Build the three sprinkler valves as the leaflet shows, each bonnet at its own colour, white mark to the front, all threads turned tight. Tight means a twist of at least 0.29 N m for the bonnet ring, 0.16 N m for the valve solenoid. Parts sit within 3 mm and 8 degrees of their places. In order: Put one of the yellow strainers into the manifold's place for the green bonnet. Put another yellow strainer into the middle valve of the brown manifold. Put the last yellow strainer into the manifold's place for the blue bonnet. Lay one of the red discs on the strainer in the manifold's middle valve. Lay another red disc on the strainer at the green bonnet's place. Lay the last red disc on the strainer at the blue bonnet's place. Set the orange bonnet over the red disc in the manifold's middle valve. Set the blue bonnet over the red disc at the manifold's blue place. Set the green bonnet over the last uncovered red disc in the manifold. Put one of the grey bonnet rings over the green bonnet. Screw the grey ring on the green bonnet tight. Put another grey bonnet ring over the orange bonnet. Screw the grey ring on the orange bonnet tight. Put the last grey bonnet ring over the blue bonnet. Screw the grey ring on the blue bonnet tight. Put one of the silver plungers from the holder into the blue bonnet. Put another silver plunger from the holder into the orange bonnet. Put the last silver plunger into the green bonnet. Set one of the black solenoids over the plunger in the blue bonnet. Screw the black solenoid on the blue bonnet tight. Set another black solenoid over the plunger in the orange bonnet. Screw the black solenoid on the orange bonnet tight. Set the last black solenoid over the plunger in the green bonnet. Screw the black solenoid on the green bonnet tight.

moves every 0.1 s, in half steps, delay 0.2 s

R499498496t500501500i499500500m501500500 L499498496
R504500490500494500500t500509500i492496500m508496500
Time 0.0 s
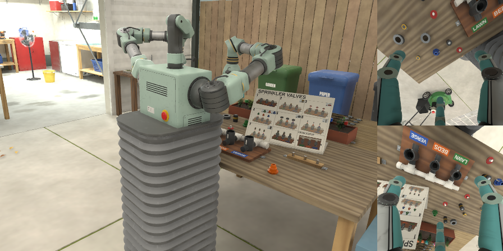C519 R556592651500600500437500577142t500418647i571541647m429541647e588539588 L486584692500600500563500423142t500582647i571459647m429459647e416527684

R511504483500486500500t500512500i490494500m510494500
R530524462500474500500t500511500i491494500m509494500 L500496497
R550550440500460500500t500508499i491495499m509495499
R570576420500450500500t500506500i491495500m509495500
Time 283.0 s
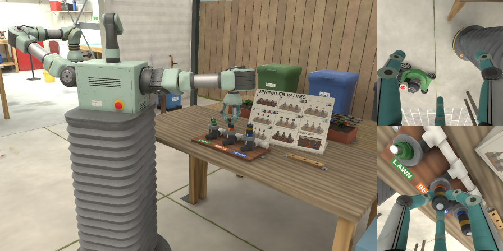C519 R558627638500600500582500443024t500480646i518509645m483511646e557560568 L341584700500600500597500477142t500582647i571459647m429459647e290527651

R499492499500652500500
R499492499500652497500
R499492499500652497500i473486483m526482482
R499492499500652497500
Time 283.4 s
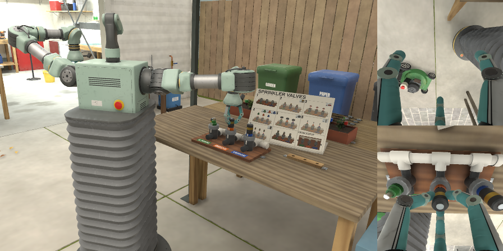C519 R558627638499600500509500400024t500480646i518509645m482511646e558561568 L341584700500600500597500477142t500582647i571459647m429459647e290527651

R499492499500652500500
R499492499500652500500
R497492497500652500500e501510501
R497492497499652499500e503516503
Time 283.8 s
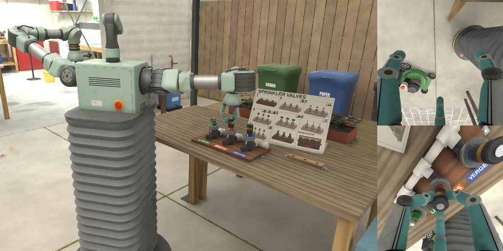C519 R558627638500600500430500429024t500480646i518510646m482511646e558561568 L341584700500600500597500477142t500582647i571459647m429459647e290527651

R497492497499652499500
R499492499499652499500
R497492497499652499500
R497492497499642499500t500517491i479489487m520485487
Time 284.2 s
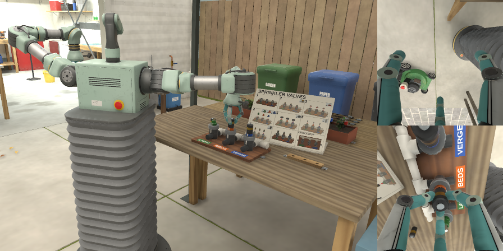C519 R558627638500600500400500509024t500480646i518510646m482511646e558563568 L341584700500600500597500477142t500582647i571459647m429459647e290527651

R497492497501598499500t500506498i492496497m507495497
R499492499500538500500t500499500i501500500m499500500
R499492499500460500500t500498500i502501500m498501500
R497494500500400500500t500497499i502502499m498501499
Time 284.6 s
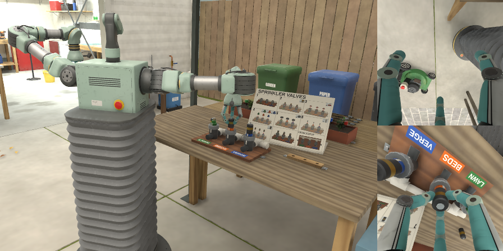C519 R558627638500600500431500573026t500479646i519510646m482511646e558563567 L341584700500600500597500477142t500582647i571459647m429459647e290527651

R496496499500362500500t500497499i502502499m497502499
R497498497500348500500
R497498497500346500500e501500504
R500498497500346500500t500499501m499501501
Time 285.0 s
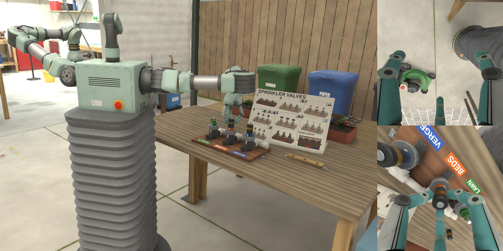C519 R558626638500600500404500528033t500476646i521512646m479513645e558562568 L340584700500600500597500477142t500582647i571459647m429459647e290527651

R499498499500344500500t500498501i501501501m499500501
R499498499500344500500m499500501
R499498499500344500500i501501501
R499498499500344500500
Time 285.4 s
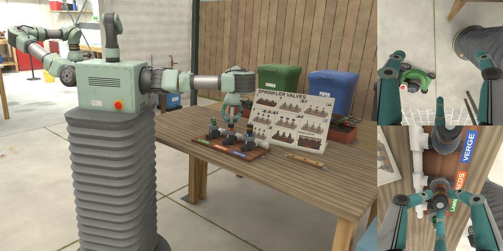C519 R558626638500600500418500442037t500474646i523513646m477514646e558562568 L340584700500600500597500477142t500582647i571459647m429459647e290527651

R500498497501344501500e500498500
R500498497501346501500
R499498496501346501500
R497496497500346500500
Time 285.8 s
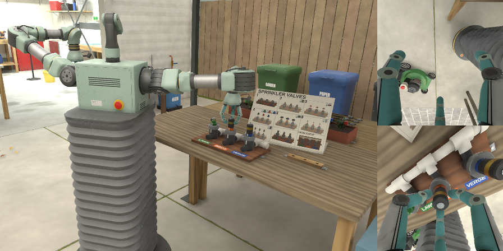C519 R558626638500600499494499400038t500473646i523514647m477514647e558561568 L340584700500600500597500477142t500582647i571459647m429459647e290527651

R499496499501344499500
R499498499500344500500e501498501
R499498499501344501500
R499498499501344501500
